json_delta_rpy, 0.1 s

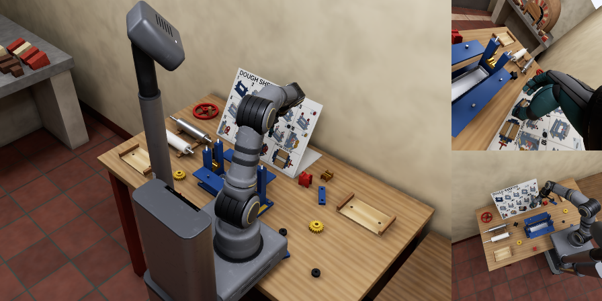R 423 216 1036, 1 -2 -100, -1 100 -2, 41, tips 13 13 105, 18 66 105, 4 66 105. Base. Camera -569 -613 2015, 54 55 -64, 70 -71 -3

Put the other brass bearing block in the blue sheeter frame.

{"arm": {"position": {"x": 10.2, "y": -11.9, "z": -9.6}, "rotation": {"roll": 0.0, "pitch": 0.0, "yaw": -0.2}, "grip": 0.51}}
